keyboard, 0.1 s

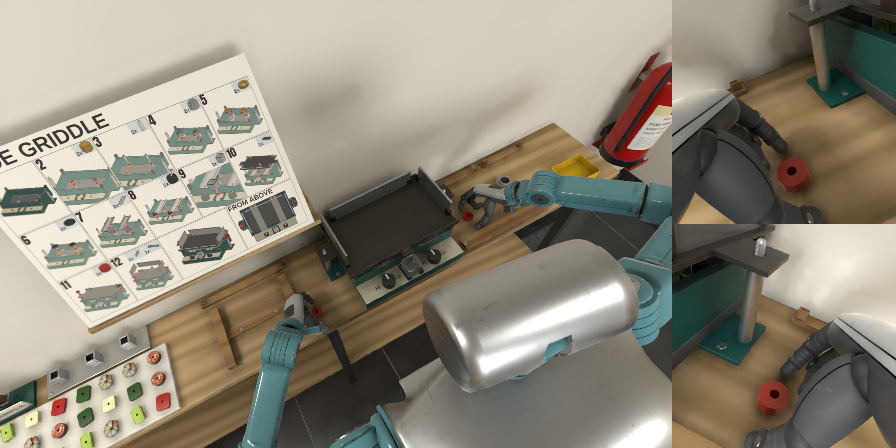R 279 917 610, -38 91 -19, -46 0 89, 39, tips 15 9 124, 15 83 125, 6 43 74. L -164 917 338, 38 91 19, 45 0 -89, 39, tips 15 -9 124, 15 -83 125, 6 -44 74. Base. Camera 912, -10 83 55, 99 12 0

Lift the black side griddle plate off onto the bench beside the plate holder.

R> a1 r9 l1 x1 L> r9 x1
